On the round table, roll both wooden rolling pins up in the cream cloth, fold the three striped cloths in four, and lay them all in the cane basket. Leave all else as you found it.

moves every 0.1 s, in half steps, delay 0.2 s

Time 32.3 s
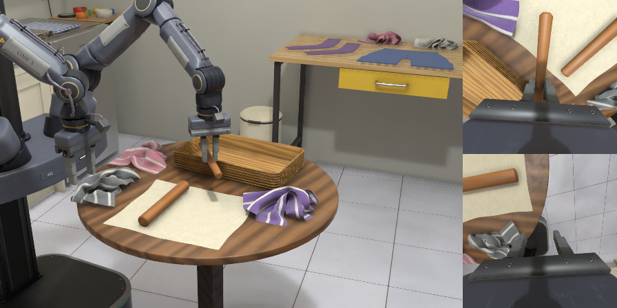C523 R408649565500600500455500411055e349538561 L483660616500600500402500478018e442561669

L465506444500530500500
L464510442500532500500
L463512440499532498500
L465516444500532500500
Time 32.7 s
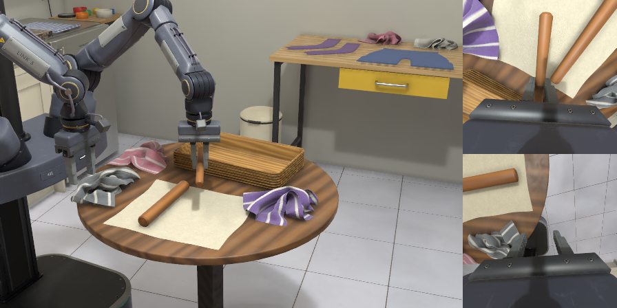C523 R408649565500600500455500411055e349538561 L477661605500600500400500500018e442562663

L468518444500532500500
L470518450500528500500
L472518456499524498500
L476518465499520498500
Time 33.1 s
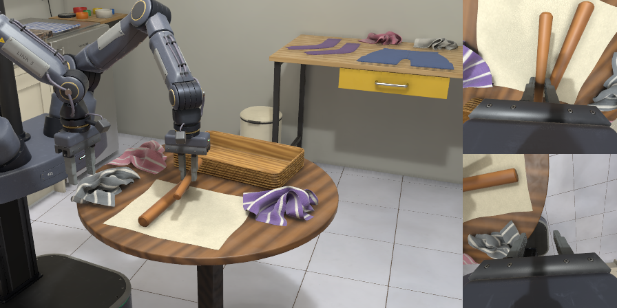C523 R408649565500600500455500411055e349538561 L470664593500600500403500523018e442566655

L484520475498516501500
L490520483498510501500
L494518492500506500500e510520493
L496518498e508516494
